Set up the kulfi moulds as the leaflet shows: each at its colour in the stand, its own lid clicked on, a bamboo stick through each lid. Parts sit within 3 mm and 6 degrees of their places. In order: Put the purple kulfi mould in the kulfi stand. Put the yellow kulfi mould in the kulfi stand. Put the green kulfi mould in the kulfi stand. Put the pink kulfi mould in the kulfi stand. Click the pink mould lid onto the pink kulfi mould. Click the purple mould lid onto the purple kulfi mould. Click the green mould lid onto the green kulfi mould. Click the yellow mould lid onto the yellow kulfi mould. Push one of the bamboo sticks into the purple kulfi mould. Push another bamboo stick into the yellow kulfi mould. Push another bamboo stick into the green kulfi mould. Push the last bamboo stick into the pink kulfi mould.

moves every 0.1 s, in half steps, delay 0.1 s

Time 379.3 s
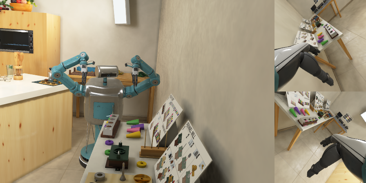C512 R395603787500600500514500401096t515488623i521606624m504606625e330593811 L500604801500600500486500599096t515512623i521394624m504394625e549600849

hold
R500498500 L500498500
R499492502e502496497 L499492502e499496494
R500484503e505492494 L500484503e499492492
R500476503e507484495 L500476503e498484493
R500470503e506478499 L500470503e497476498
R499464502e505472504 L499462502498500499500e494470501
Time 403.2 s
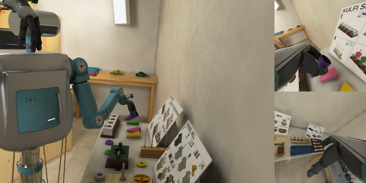C512 R420513445500600500571500429096t515488623i521606624m504606625e354513439 L502632668549587493479504402036t515479624i521427625m504429625e446621587

L451490475483518469500
L453492476482518471500
L452492477482518471500
L452496477483518469500
L450498479483518469500e480504497
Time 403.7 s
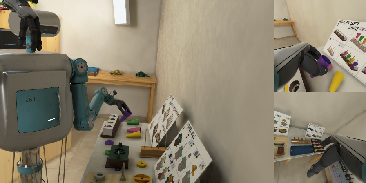C512 R420513445500600500571500429096t515488623i521606624m504606625e354513439 L491629661566570474466497406036t515479624i521427625m504429625e435623587

L449500481483518469500e496502499
L450500479483518469500e486502505
L449502481483518469500e473504509
L448504482483518469500e476502514
L448506485483518469500e484502518
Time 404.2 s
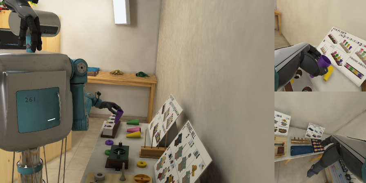C512 R420513445500600500571500429096t515488623i521606624m504606625e354513439 L477628655577545454450496413036t515479624i521427625m504429625e430624587

L448506485483518469500e481500521
L453506486484516472500e477500520
L460504489487514477500e479500517
L471504492491510483500
L479504494493508489500
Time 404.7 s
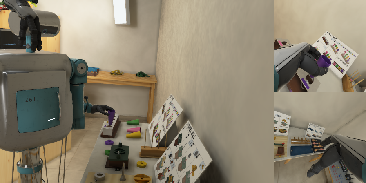C512 R420513445500600500571500429096t515488623i521606624m504606625e354513439 L465628651577517439438500422036t515479624i521427625m504429625e424624592

L488504496497504495500
hold
hold
hold
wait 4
L502514501504502498500
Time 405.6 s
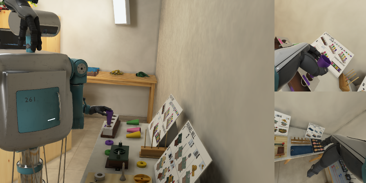C512 R420513445500600500571500429096t515488623i521606624m504606625e354513439 L463629650576514437436500423036t515479624i521427625m504429625e423624593

L502528501507504498500
L502540501507502498500
L500544500
L501544498t500481496i500512498m500506499
L501538498
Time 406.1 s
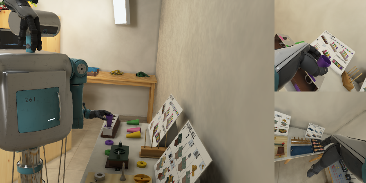C512 R420513445500600500571500429096t515488623i521606624m504606625e354513439 L463639650576515436435504424036t515479624i521427625m504429625e422624594

L500528500
L499518502
L500508500
hold
hold
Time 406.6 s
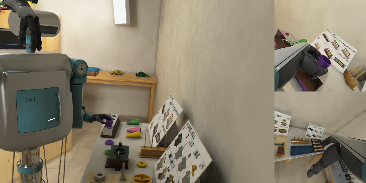C512 R420513445500600500571500429096t515488623i521606624m504606625e354513439 L463643650576515437435504424036t514479624i521427625m504429625e421624595

L500500500t501490498i500506499m500503499
Lt500499500i500501500m500501500
Lt500501500i500499500m500499500
Lt500501500i500498500m500498500
Lt500501500i500498500m500497500
Lt500502500i500497500m500497500
Lt500505500i500495500m500493500
Lt500504500
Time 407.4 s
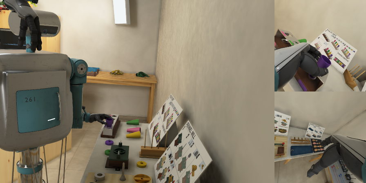C512 R420513445500600500571500429096t515488623i521606624m504606625e354513439 L463643650576516437435504424044t515483624i521423625m504425625e421624595

Li500498500
hold
L496494502
L491484508
L483468515t501500500
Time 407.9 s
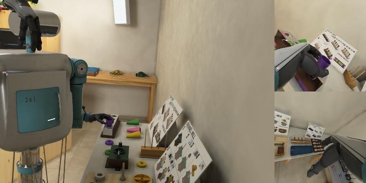C512 R420513445500600500571500429096t515488623i521606624m504606625e354513439 L463641651576516437435504424050t514486624i521421625m504420625e421624595

L478450521
L498438522500498503500
L539432512501498506500e508500496
L573432501501496508500e515502484
L589436493503492512500
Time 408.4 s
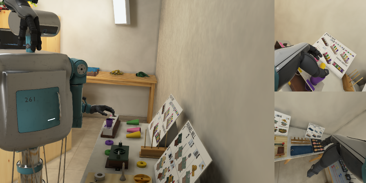C512 R420513445500600500571500429096t515488623i521606624m504606625e354513439 L468626655576519438436502423050t515486624i521421625m504420625e421624596

L589448491505488519500
L581460490506484528500
L570472491508482532500e543498478
L560482491508482532500e546496480
L555490492508482532500e539496482
